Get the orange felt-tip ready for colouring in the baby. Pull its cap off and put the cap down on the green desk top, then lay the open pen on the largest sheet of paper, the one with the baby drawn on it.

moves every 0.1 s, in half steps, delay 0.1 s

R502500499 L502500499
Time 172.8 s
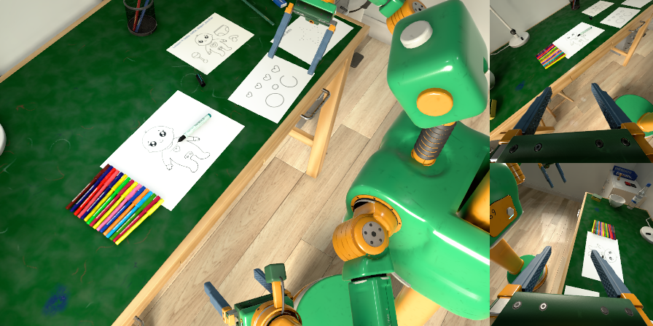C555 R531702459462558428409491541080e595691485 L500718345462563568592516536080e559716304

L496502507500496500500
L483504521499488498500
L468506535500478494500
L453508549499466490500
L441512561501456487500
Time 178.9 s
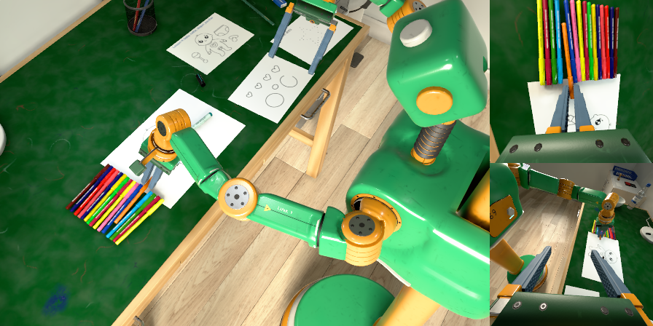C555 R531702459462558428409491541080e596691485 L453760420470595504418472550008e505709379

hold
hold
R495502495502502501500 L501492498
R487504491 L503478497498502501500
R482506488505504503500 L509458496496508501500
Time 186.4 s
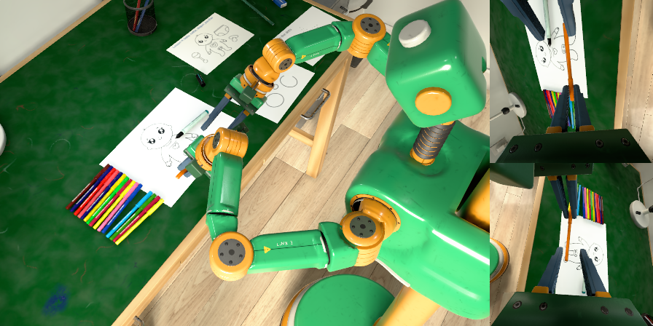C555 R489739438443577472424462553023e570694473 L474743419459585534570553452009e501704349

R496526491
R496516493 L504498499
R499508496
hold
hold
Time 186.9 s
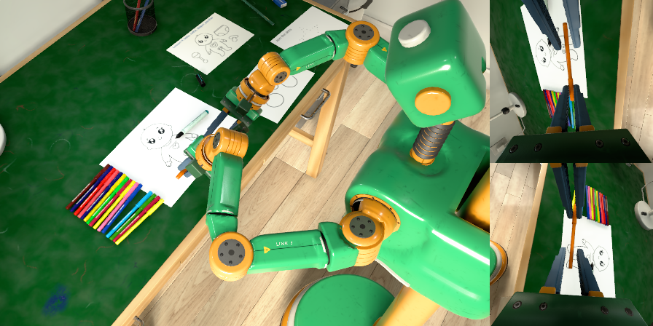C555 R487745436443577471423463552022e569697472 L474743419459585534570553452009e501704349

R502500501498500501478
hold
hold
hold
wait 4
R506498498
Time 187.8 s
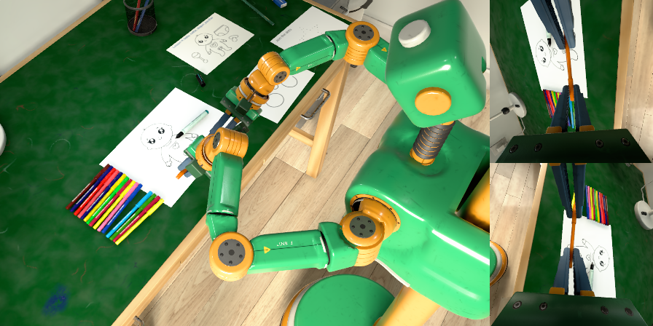C555 R487745436443577471424463553006e569697472 L474743419459585534570553452009e501704349

hold
hold
hold
R506500500 L499500498
R509500504 L497500497
R511500510 L494500491
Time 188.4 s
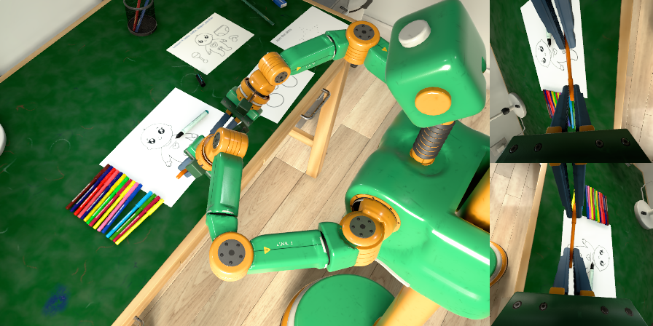C555 R487745436442576471424463553006e569697473 L474743419460585534570553451009e501704349

R514500513 L493500487
R514500513 L492500486
R512500513 L494500485
R509500512 L495500489
R508500508 L498498492
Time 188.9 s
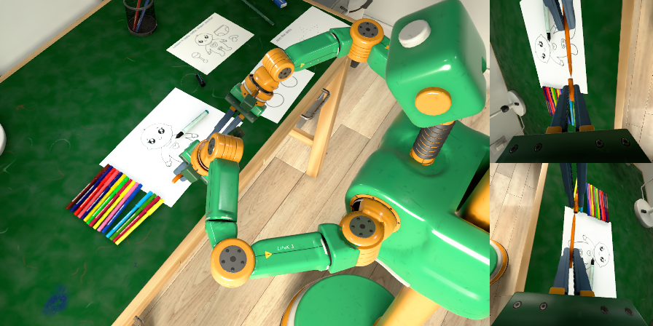C555 R490745440443576471424463553006e572697475 L471743415459585534570553452009e501705346

L498498494
R504498501 L501500498
hold
hold
R498502507497512497500 L496500486496500493500
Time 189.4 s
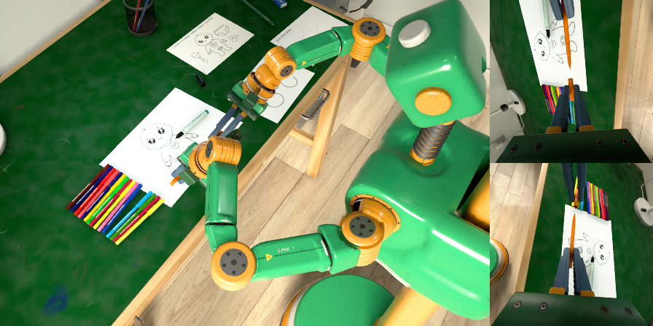C555 R491745440443577471424463553006e572697476 L471743415459585534570553452009e502704345

R491504513492526492500 L490504470492500484500
R488506516484538488500e484490486 L483512451487500472500
R484510519479550485500 L480520437481500466500
R485512521479558483500 L478532433477500467500
R485516521477560483500 L476544432475500474500
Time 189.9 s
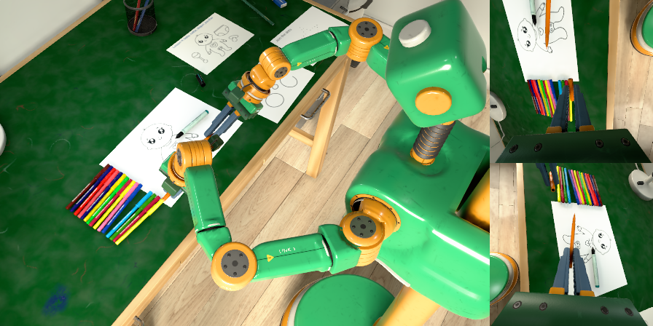C555 R487747444443580480443480580006e568695472 L466747403481595523579529446009e501703346

R487516520480554487500 L480552445482500486500
R490514517485544489500 L487552464
R493514514490532492500 L495542481
R496514509493520498500 L500528492
R499508504 L501512498
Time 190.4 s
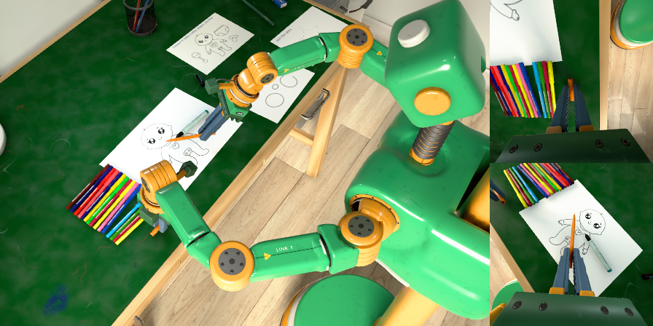C555 R483752449447584491481499598006e564696467 L462760392490599513581516444009e502707345

R501500502498502501500 L502504499
hold
R502500499
hold
hold
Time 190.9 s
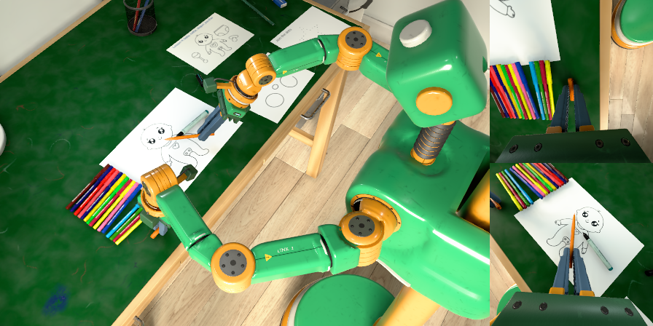C555 R483752449447584490482500598006e564696467 L462760392490599514581516444009e502707345

hold
R501500502
hold
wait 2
R502502499 L502500499
R502506499 L502498499500500500510
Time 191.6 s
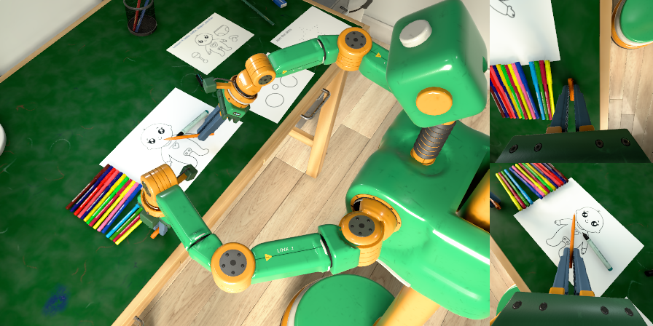C555 R482753449447584490482500598006e564697467 L461760392490599513581516444009e502707345

R502508499 L502496499
R504512499 L504496499
R506516498 L504494501
R504518501 L504492501
R504518501 L504480499
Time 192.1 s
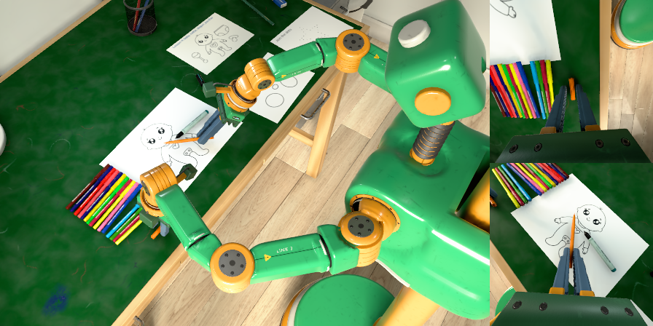C555 R482756449447584490482500598006e564699467 L462759392490599514581516444019e502706345

R504516499 L508464498500500500524
R504514499 L519448493
R504514499 L528436487500500500540
R504510499 L535438483498500501531
R504508499 L541446481498500499517
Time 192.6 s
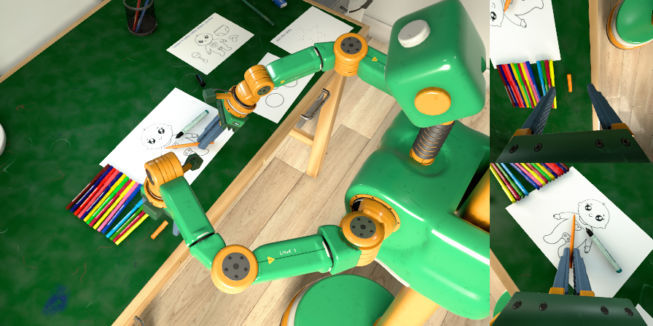C555 R483760449447584490482500598006e563701467 L468744388489598513581517444080e502701342

R504506501 L533460485
L524470490
R502508501 L513484495
hold
L502500501
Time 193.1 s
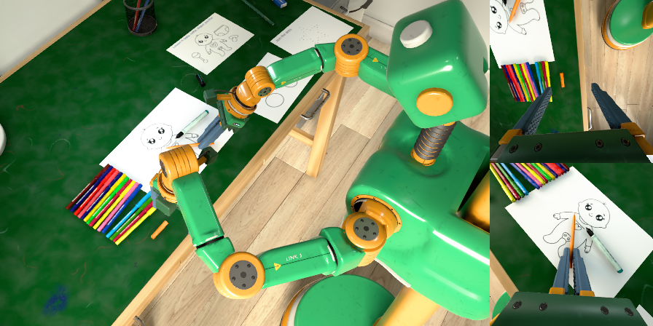C555 R483760449446584490482500598006e563701467 L472738386490599513581516444080e503699339

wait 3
L501500502
hold
L501500502
hold
hold
R504502501
R504498501500500500510
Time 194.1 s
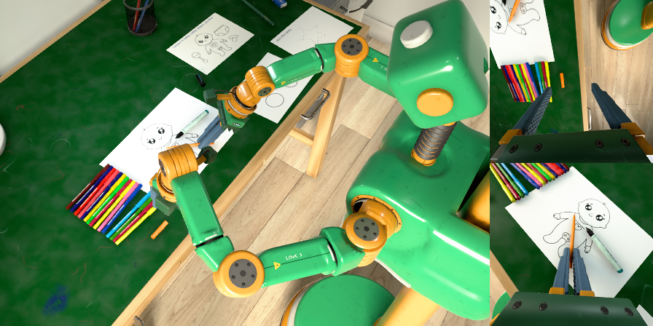C555 R483760449446584490482500598006e563701467 L472738386490599513581515444080e503699340

R502496501500500500509
R504496499
hold
R504498499
R502496501
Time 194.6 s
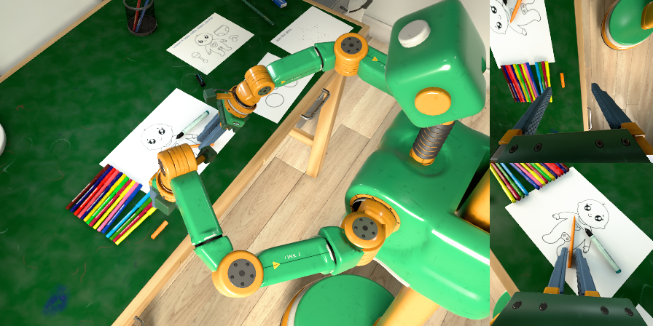C555 R483760449446584490482500598015e564700467 L471738386490599513581515444080e503699339

R504492501
R508478500
R515462500500500500526
R533444500
R552434501500500500540
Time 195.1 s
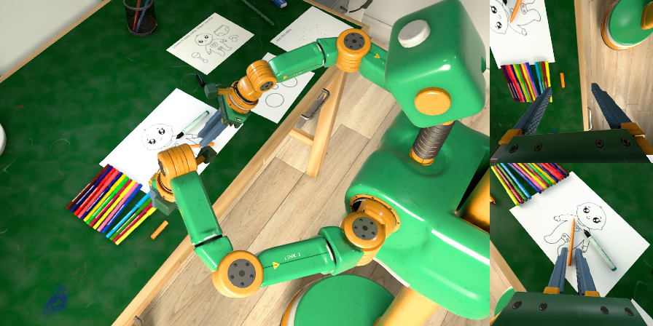C555 R485753449446584490482500598034e567695470 L471738387490599513581515444080e503699339

R565440504500500500532
R565452504499500498518
R552462501e536472518
R537472501e525478510
R519486501e511490503
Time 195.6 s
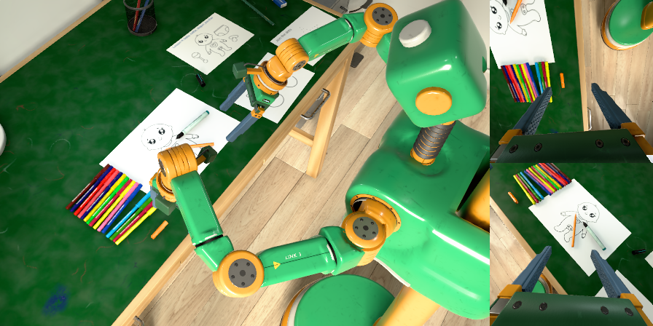C555 R499739450446583491482499598080e578686477 L471738387490599513581515444080e503699339

R508496500
hold
hold
hold
hold
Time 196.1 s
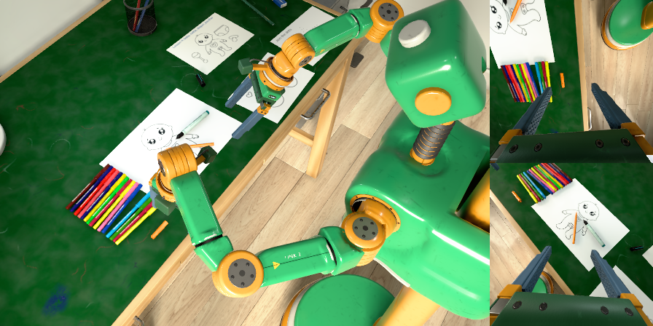C555 R501738450447584491482499598080e579685477 L471738387490599513581515444080e503699339

hold
hold
hold
hold
hold
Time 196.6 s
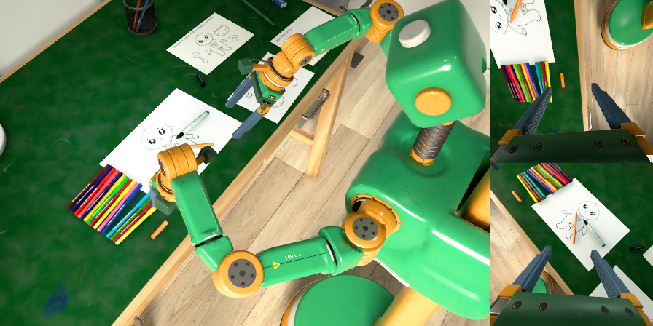C555 R501738450447584491482499598080e579685477 L471738387490599513581515444080e503699339

done
